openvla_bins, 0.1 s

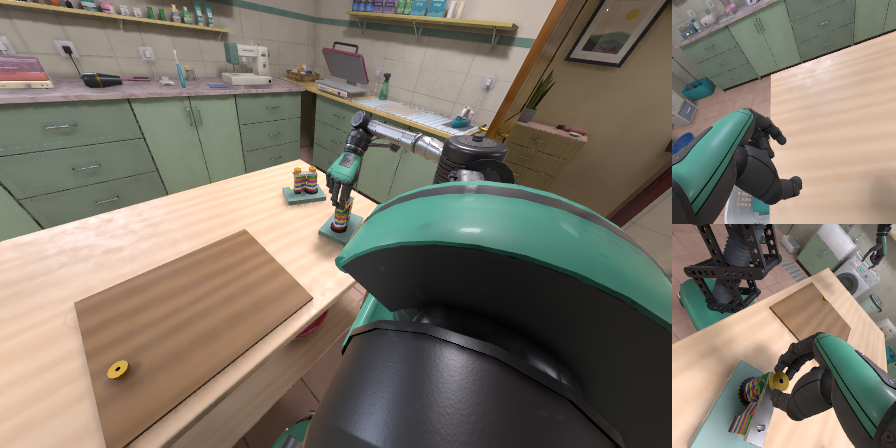R 21 -67 668, -12 77 63, -47 51 -72, 19, tips 15 30 124, 24 65 125, 5 64 124, -10 40 61, -21 40 54. L -606 242 55, 1 61 79, 87 39 -31, 31, tips 15 -15 124, 15 -79 125, 6 -44 74, -10 -40 66, -21 -39 60. Base. Head -61 36. Camera 1294, 12 -76 -63

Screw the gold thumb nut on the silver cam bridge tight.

128 128 128 128 128 128 12 128 128 128 128 128 128 128 128 128 128 129 127 128 128 127 128 128 128 128 128 128 83 128 128 128 128 128 128 128 128 128 128 128 128 128 128 128 128 128 128 128 128
